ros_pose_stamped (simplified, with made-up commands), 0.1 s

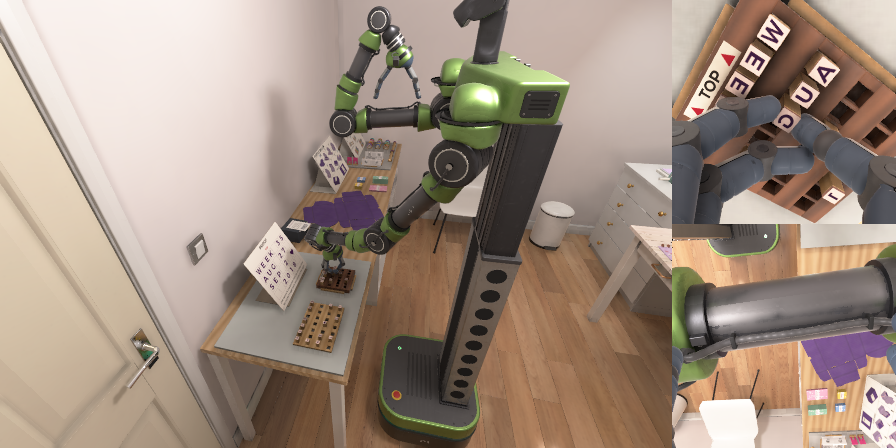R 267 -214 1587, 0 0 -100, 100 0 0, 126, tips 0 -75 146, 12 74 147, -12 74 147. L 490 -49 855, 2 -1 -100, -88 -48 -1, 0, tips 0 13 145, 12 -11 145, -12 11 129. Base. Camera 211 986 1831, 20 -81 -56, -98 -22 -3
right_pose: {position: {x: 0.2666, y: -0.2141, z: 1.5870}, orientation: {x: -0.707, y: -0.707, z: 0.001, w: 0.001}}
right_gripper: {position: 0.1261}
right_thumb: {thumb_x: 0.0000, thumb_y: -0.0748, thumb_z: 0.1456}
right_index: {index_x: 0.0115, index_y: 0.0736, index_z: 0.1467}
right_middle: {middle_x: -0.0115, middle_y: 0.0736, middle_z: 0.1467}
left_pose: {position: {x: 0.4899, y: -0.0487, z: 0.8547}, orientation: {x: 0.859, y: -0.512, z: 0.010, w: 0.000}}
left_gripper: {position: 0.0000}
left_thumb: {thumb_x: 0.0000, thumb_y: 0.0130, thumb_z: 0.1449}
left_index: {index_x: 0.0115, index_y: -0.0106, index_z: 0.1446}
left_middle: {middle_x: -0.0115, middle_y: 0.0106, middle_z: 0.1286}
base: {forward: 0.0000, left: 0.0000, turn_left: 0.000}

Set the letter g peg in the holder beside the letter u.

right_pose: {position: {x: 0.2661, y: -0.2139, z: 1.5871}, orientation: {x: -0.707, y: -0.707, z: 0.000, w: 0.000}}
left_pose: {position: {x: 0.4894, y: -0.0483, z: 0.8544}, orientation: {x: 0.859, y: -0.512, z: 0.010, w: 0.000}}
left_thumb: {thumb_x: 0.0000, thumb_y: 0.0073, thumb_z: 0.1428}
left_index: {index_x: 0.0115, index_y: -0.0042, index_z: 0.1420}
left_middle: {middle_x: -0.0115, middle_y: 0.0121, middle_z: 0.1283}
